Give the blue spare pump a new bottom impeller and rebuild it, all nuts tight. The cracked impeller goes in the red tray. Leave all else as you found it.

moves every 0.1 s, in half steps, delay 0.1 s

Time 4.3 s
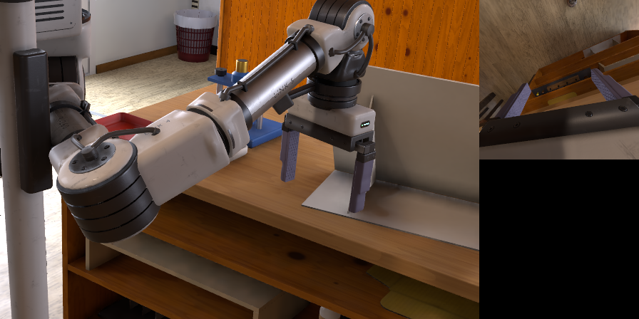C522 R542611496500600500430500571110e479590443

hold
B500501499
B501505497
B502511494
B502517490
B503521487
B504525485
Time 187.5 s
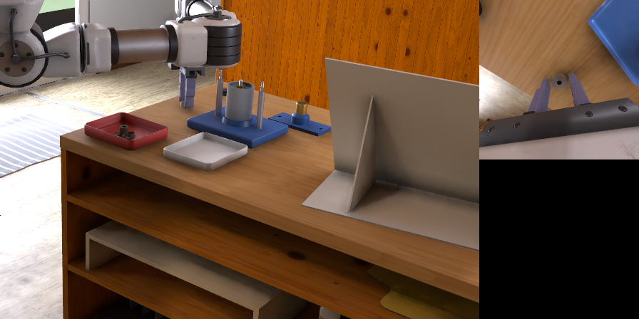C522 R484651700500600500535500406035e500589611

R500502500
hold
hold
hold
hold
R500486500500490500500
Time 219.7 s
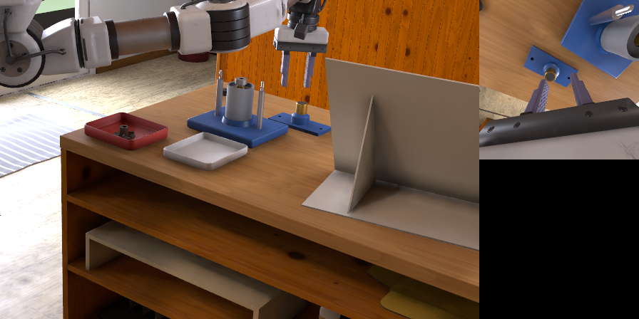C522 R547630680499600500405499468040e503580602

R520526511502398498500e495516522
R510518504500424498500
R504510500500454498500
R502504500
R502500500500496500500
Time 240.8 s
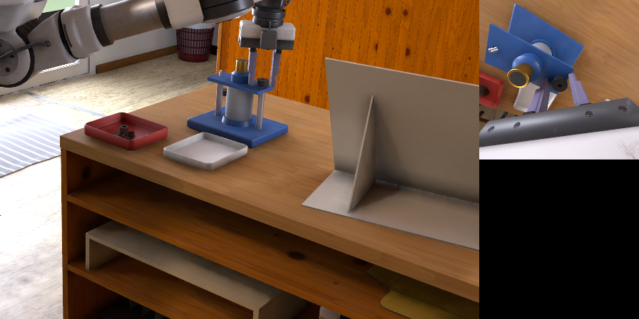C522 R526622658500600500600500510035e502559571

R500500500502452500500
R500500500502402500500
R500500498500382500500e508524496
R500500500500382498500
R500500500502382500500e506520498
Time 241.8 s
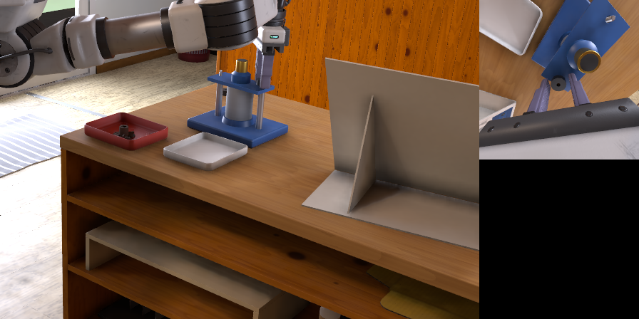C522 R526622658500600500457500590035e505570570

R498500500500382500500e504516502
R500500500500382500500e502512500
R500500500502382498500
R500502500502382500500e502514498
R500500500500382500500
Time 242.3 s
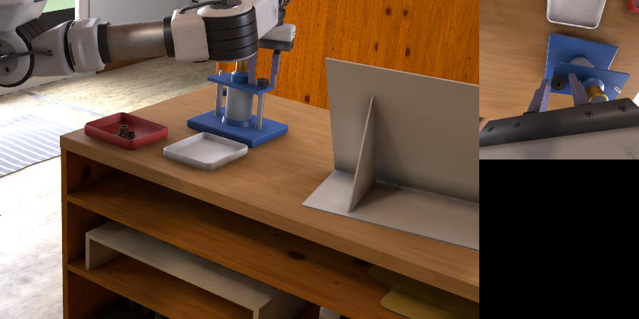C522 R526622658500600501400500501035e506575570

R500500500500382498500e502510502
R500500500500382500500
R500500500500382500500e502510504
R500500502502382500500
R500500500502390500478e502510502
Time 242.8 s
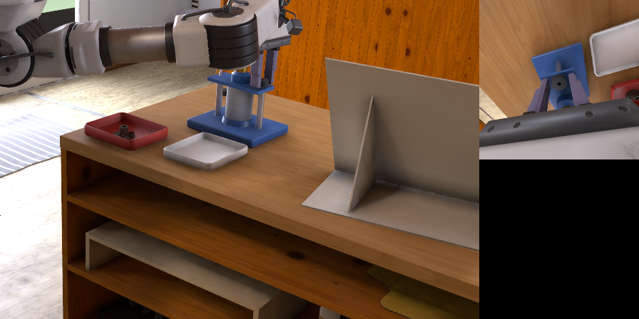C522 R526622658500600500455500411035e507578570

R500500500500432500500
R500500500500476498500
hold
hold
hold
R500500502500508500490
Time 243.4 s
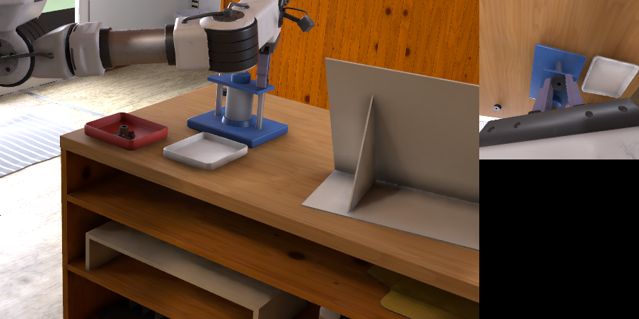C522 R526622658500600500484500401023e507579570

R500500502500550500500e498492498
R500500502500594500500
R500500502500616500500e498488498
R500500502500620500500
R500500502500620500500e498488498
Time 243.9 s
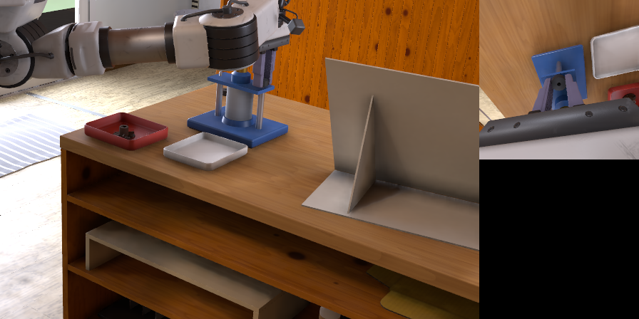C522 R526622658500600500425500434023e507577570

R500500502500618500500
R500500502500618502500e498486500
R500500502500618502500
R498500502500618500500e496482498
R498500502500618500500
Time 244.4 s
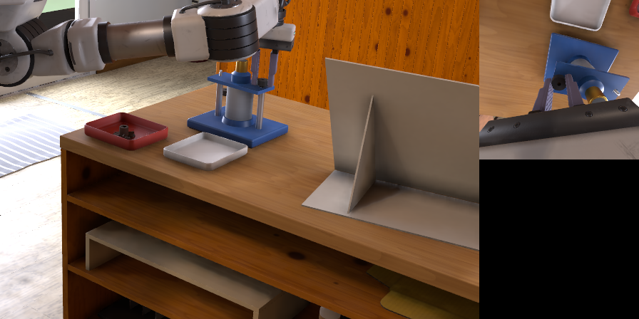C522 R526622658500600500408500539023e506573570

R498500502500618502500e496482500
R498500502500618502500
R498500502500618502500e496482502
R498502502500618502500
R498502502500618502500e496480502
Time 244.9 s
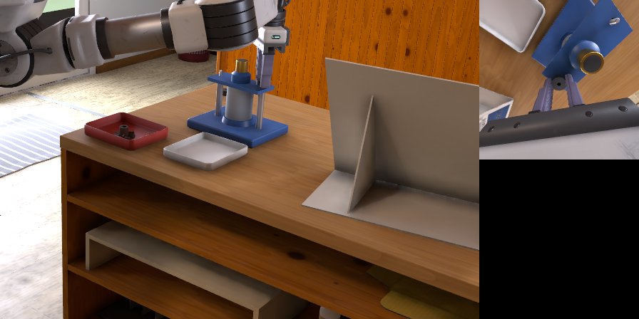C522 R526622658500600500494500600023e505568570

R498502502500618502500
R498502502498618500500e494476504
R498502502498618502500
R498502504500618502500e492476504
R498502504500610500512
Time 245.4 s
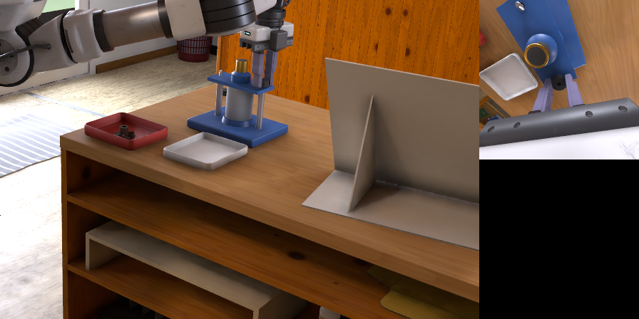C522 R526622658500600500587500549023e503562570

R498502504498568500500
R498502504500522502500
hold
R500500498
hold
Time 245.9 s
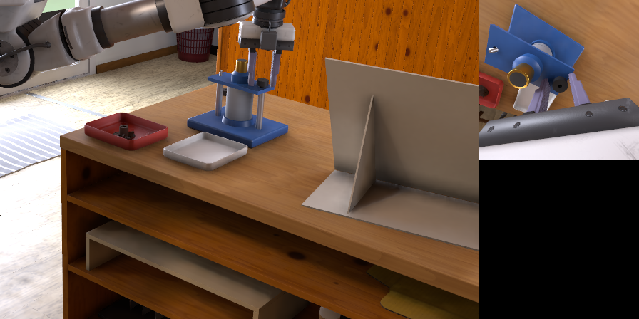C522 R526623658500600501599500510035e503561570

hold
hold
hold
R500500500500450500500e502506500
R500500500500400500500
R500500500500384500500e508524500
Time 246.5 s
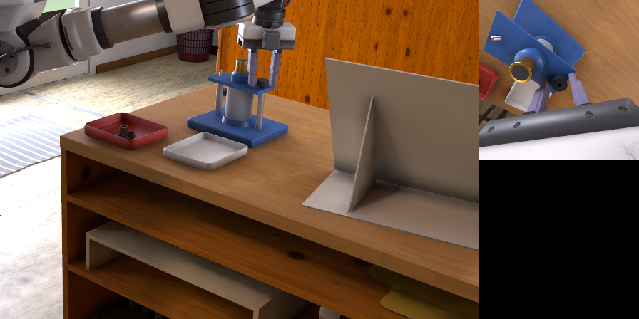C522 R526623658500600500589500546035e503563570

R502500500502382500500
R500500500502382500500e506520498
R500500500502382500500
R500498502502382498500e504516500
R500500500500382498500
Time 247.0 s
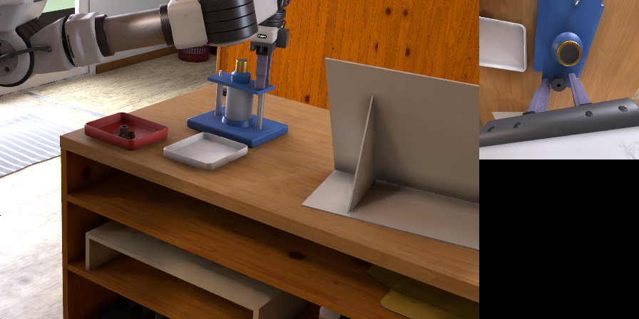C522 R526623658500600501499499600035e505569570

R500500498500382500500e504516502
R500500500500382500500
R500500500500382500500e504516502
R500500502500382500500
R500500500500382500500e502514500
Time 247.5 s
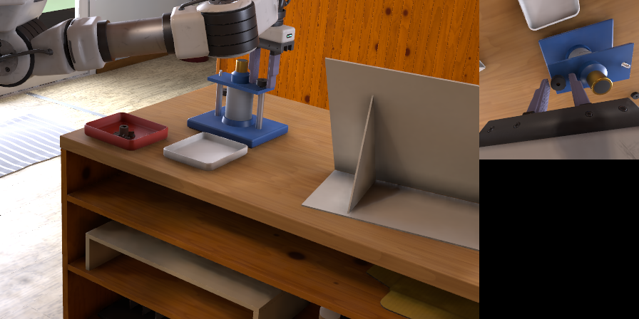C522 R526622658500600500410500543035e506574570

R500502500502382500500
R500500500502382500500e502510500
R500500500500382500500
R500500500500382498500e502510504
R500500500502382500500
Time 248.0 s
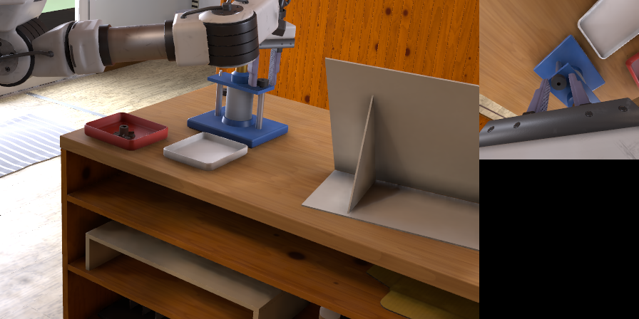C522 R526623658500600500422500438035e507577570

R500500500502382500500e502510502
R500500500500390500477
R500500500500432498500
R500500500500476500500
hold
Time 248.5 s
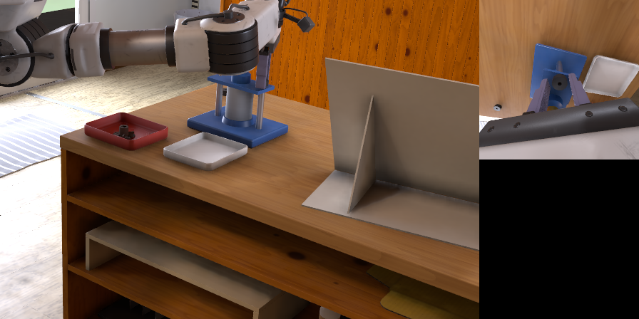C522 R526623658500600500485500401035e507580571

hold
hold
R502500502502508498490e498490496
R502500502500550498490
R502500502500594500500
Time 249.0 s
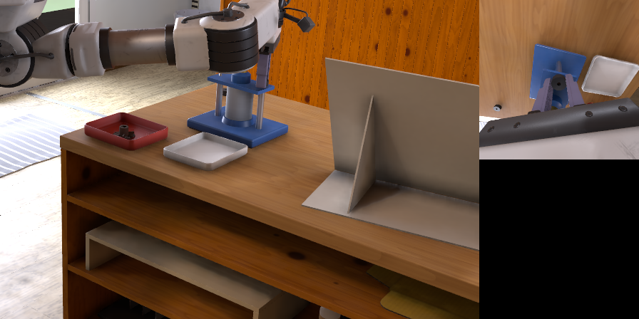C522 R526622658500600500471500404024e507578571

R500500502500616500500e498488496
R500500502500620500500
R500500502500620500500e498486500
R500500500500618500500
R500502500498618500500e498486500
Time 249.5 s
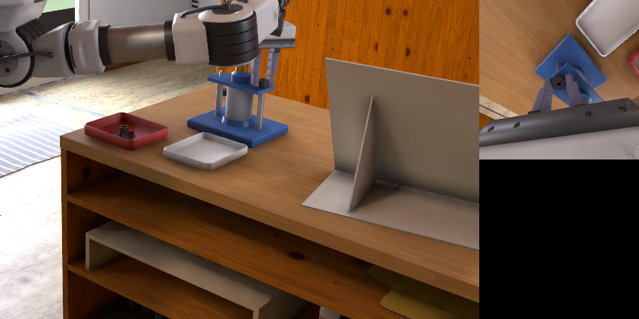C522 R526623658500600501401500483024e507576570

R500502500498618500500
R498502500498618502500e498486502
R498502500500618502500
R498502500500618500500e496482498
R498502502498618500500
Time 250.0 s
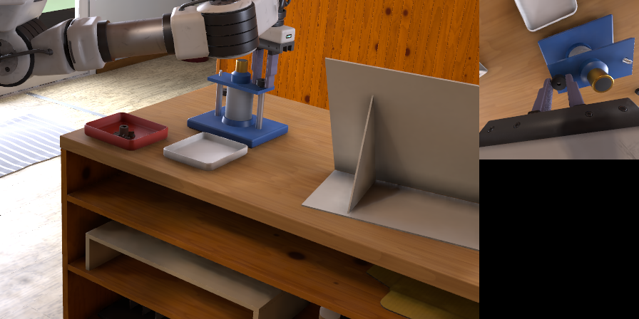C522 R526623658500600500441500581024e506572570

R498502502498618502500e496482504
R498502502500618502500
R498502502500618500500e494476500
R498502502498618500500
R496502502498618502500e494478504
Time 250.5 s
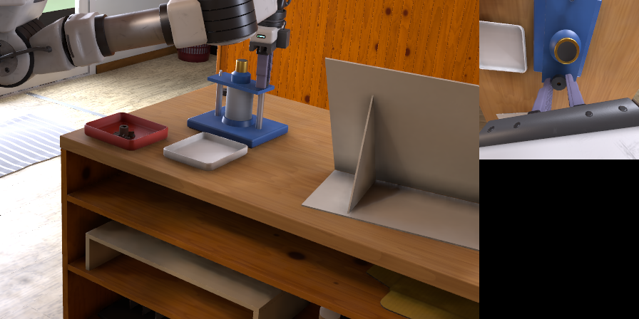C522 R526623658500600500547500588024e504566570

R498502502500618502500
R498502504500618502500e494478504
R498502504500610502511
R498502504500570502500
R498502504500526502500
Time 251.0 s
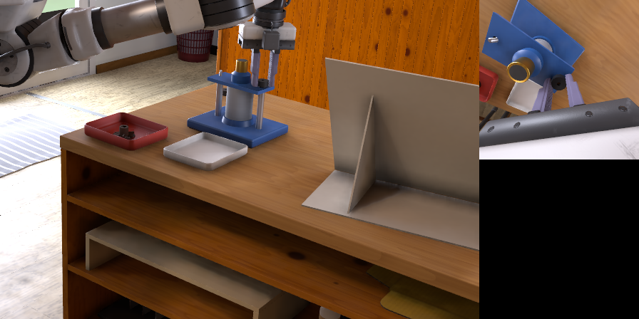C522 R526623658500600501599500512031e503561570

hold
R500500498500500500500
hold
R500500500
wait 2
R500500500500452500500e502506500
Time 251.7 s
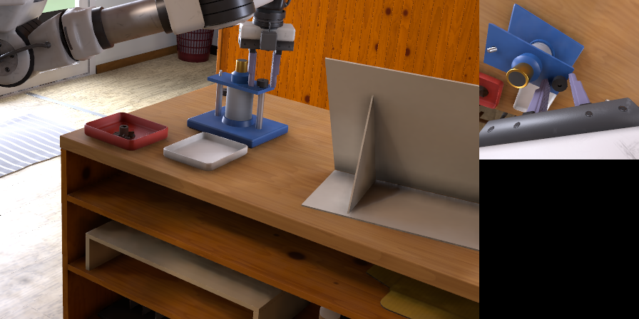C522 R526623658500600501600500510035e503561570

R500500500500402500500
R500500500500382500500e506522498
R500500500500382500500
R500498500502382500500e506520498
R500500500502382500500
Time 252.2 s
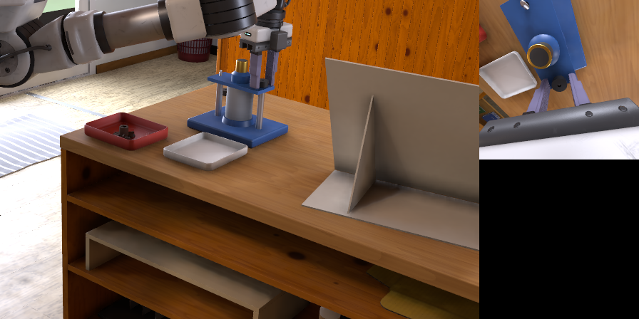C522 R526623658500600500553500585035e505567570

R502500500502382500500e504516498
R500502500500382500500
R500500500500382498500
R500500500500382500500e504516504
R500500500500382500500
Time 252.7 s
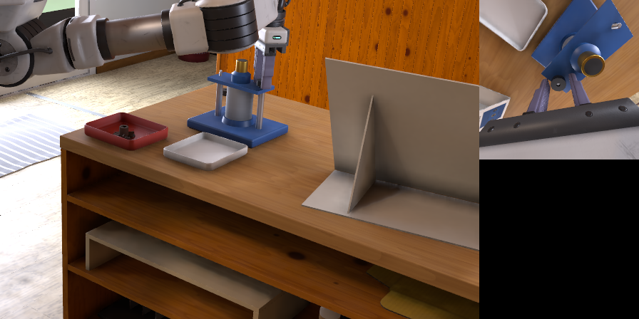C522 R526623658500600500447500585035e506572570

R500500502502382500500e502512500
R500500500500382500500
R500500500500382500500e502512502
R500500500502382500500
R500500500502382500500e502512500
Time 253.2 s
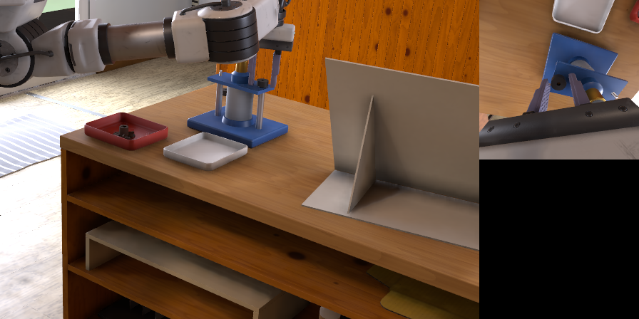C522 R526623658500600500401500490035e507576570

R500500500500382498500
R500500500500382498500e502510504
R500500500500382500500e500508498
R500500500500390500477
R500500500500430500500
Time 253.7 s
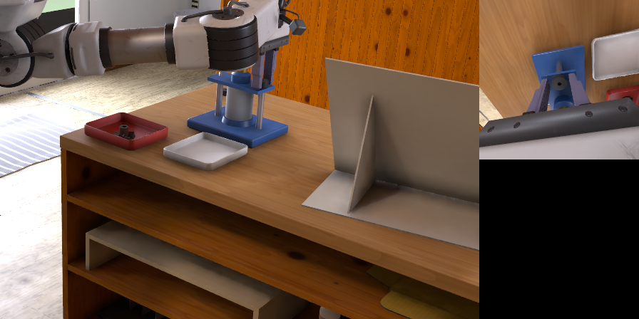C522 R526623658500600500465500406035e507579571

hold
hold
hold
R500500502502500500500
R500500502502508500490
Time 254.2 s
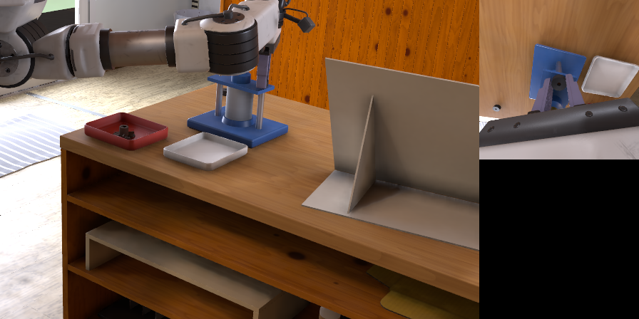C522 R526623658500600500484500401024e507580571

R500500502500550500490e498488496
R500500502500594500500
R500500502500614500500e498488498
R500500502500618500500
R500500502500620500500e498488498
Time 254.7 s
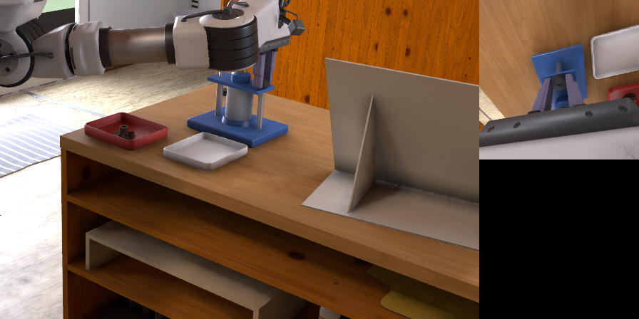C522 R526623658500600500425500434024e507577570

R500500502498620500500
R500500502498618500500e498486502
R500500502500618500500
R498500502500618502500e498486502
R498500502500618502500
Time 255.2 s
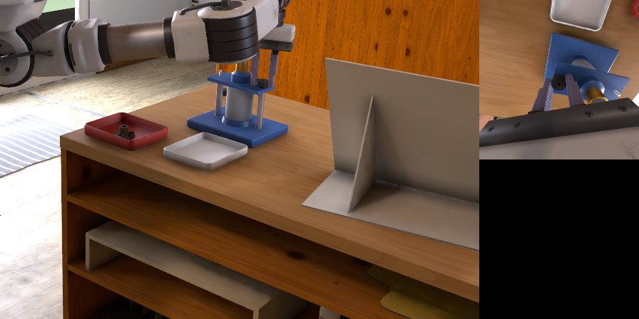C522 R526623658500600500408500539024e506574570

R498500502500618502500e496480500
R498500502500618502500
R498500502500618502500e496480502
R498502502498618502500
R498502502500618502500e496480502
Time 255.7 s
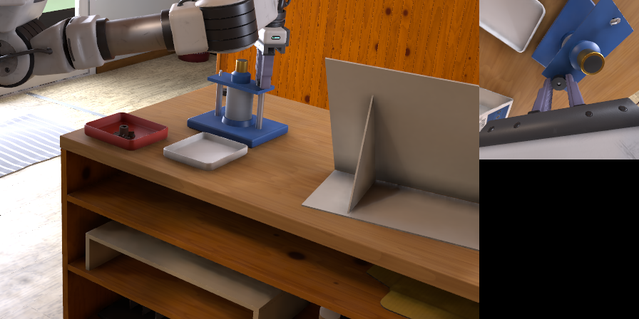C522 R526623658500600500494500600024e505569570

R498502502500618500500
R498502502498618500500e494478502
R498502502498618500500
R498502502498618502500e492476504
R498502504500610502511
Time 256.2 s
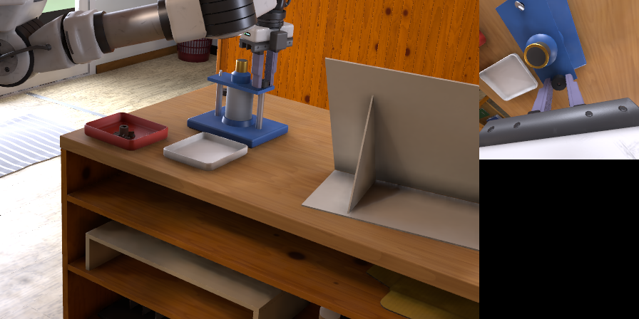C522 R526623658501600500587499549024e503563570

R498502504500568502500
hold
hold
hold
hold
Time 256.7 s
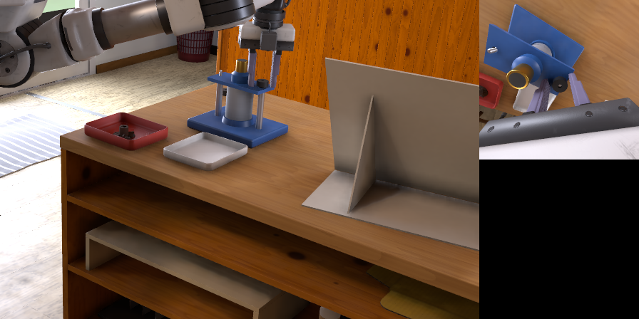C522 R526623658500600501599500510035e503562570

hold
hold
R500500498500450500500e502504500
R500500498500400500500
R500500500500384498500e508524498
R500500500502382500500
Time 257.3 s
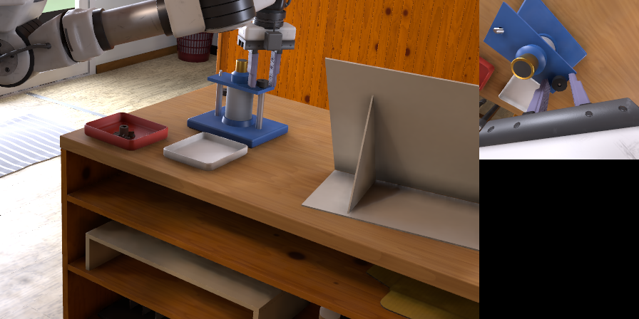C522 R526623658500600500584500555035e504565570

R500498500502382500500e506522498
R502500500500382500500
R500500500500382500500e504516502
R500502500500382500500
R500500500502382500500e504516502
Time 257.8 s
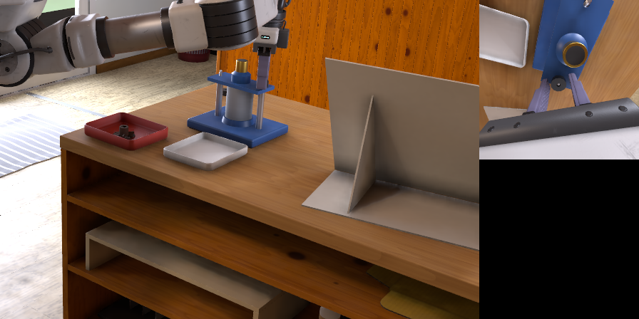C522 R526623658500600500499500600035e505570570

R500500500502382500500
R500500500502382498500e502512498
R500500500500382498500
R500500500500382500500e502512502
R500500500500382500500
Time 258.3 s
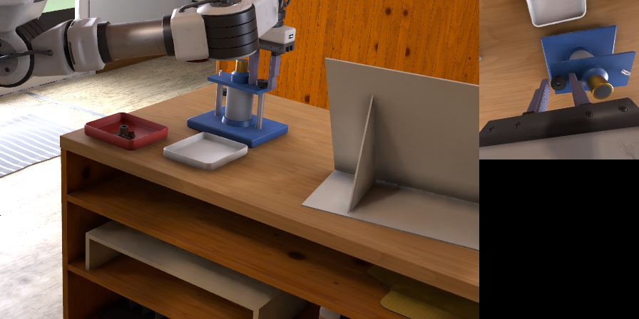C522 R526623658500600501410500543035e506574570

R500500500500382500500e502512502
R500500500500382500500
R500500500502382500500e502510502
R500500500502390500477
R500500500500432498500
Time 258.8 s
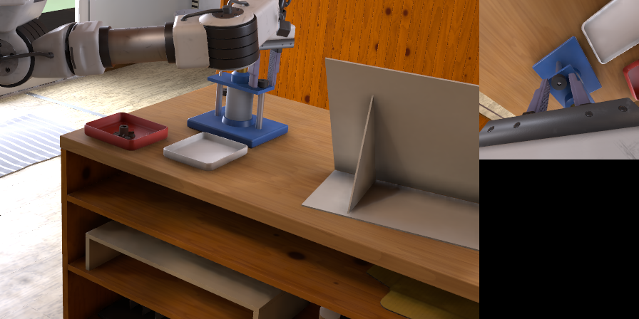C522 R526623658499600500429500430035e507578570

R500500500500476498500
R500500500500496500500
hold
hold
hold
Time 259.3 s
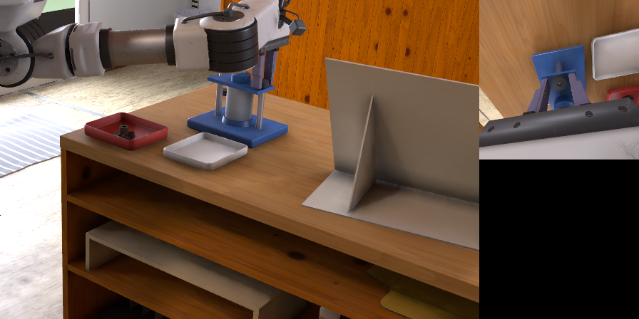C522 R526623658500600500444500417025e507579570

hold
R500500502500508500490
R500498502500550500490e498488498
R500496502500594500500
R500494502500614500500e498484500
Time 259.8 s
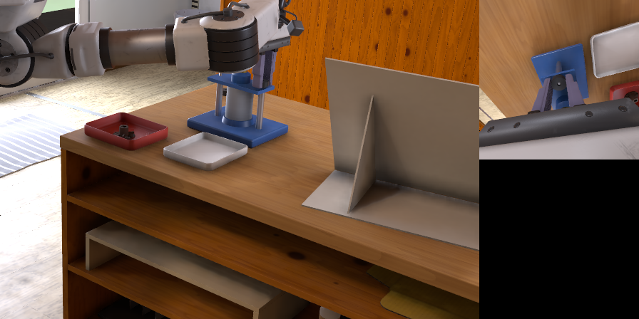C522 R526623658500600500425500434025e507578570

R500492502498618500500
R500492502498620500500e496480500
R500492502500620500500e496478500
R498492500500618500500e496478498
R498492502500618500500e496480500
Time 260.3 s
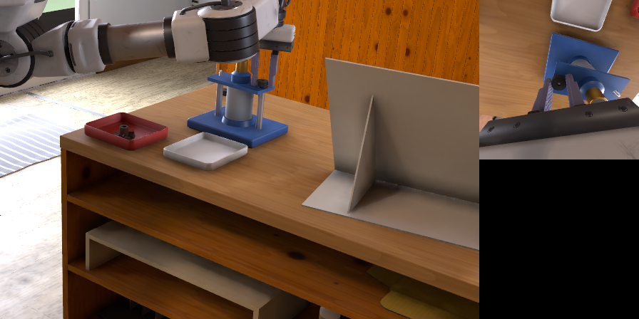C522 R526623658500600500407500538025e506573570

R498492502498618502500e496482502
R498492502500618502500e496482500
R498492502500620500500e496480500
R496492502500620500500e496480502
R498494502500618500490e494476502
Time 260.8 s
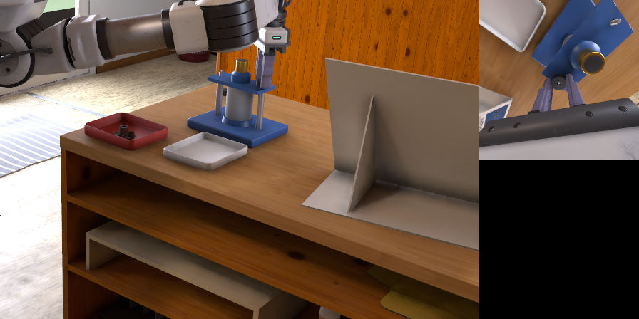C522 R526623658500600500493500600023e505569570

R498494502500620500490
R498494502500620500490
R498494502500622500490e494476504
R500496502500622500490
R500496500500614500490e492472504
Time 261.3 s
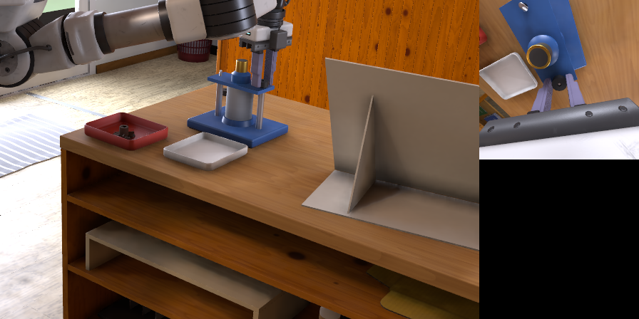C522 R526622658500600500586500551025e504563570

R500496498500572500490
R500498498500528500490
R498498498500506502490
R498498498498502502490
hold
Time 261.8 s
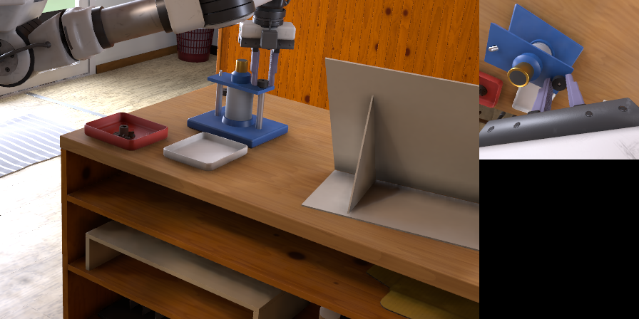C522 R526622658500600501599500512025e503561570

hold
R498498498500502500500
hold
hold
R498498498500502500510
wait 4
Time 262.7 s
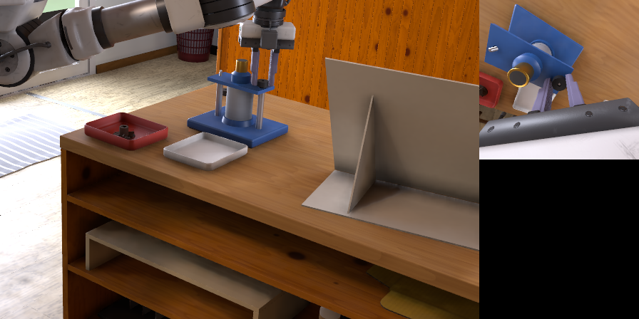C522 R526622658500600501599500511035e503561570

hold
R502498500498496500500
R500484500500480500500
R500468504500460500500
R496450516500432500500e497490518
